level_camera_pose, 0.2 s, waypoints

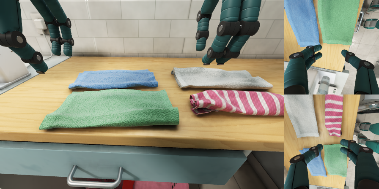R 119 49 229, 0 99 11, 0 11 -99, 45, tips 0 -31 145, 12 31 147, -12 31 147. L -166 59 225, -8 99 14, -1 14 -99, 51, tips 0 35 146, 12 -33 147, -12 -33 147. Base. Head 0 33. Camera 1063, 0 54 84, 100 0 0
R530512307500599511500511401045t500500500i500500500m500500500 L459515306492599514499514401051t500500500i500500500m500500500 B500500500 E500500

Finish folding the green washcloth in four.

R530513307501599511498511401045 L459515306492599514502514401042t500494499i500505499m500505499
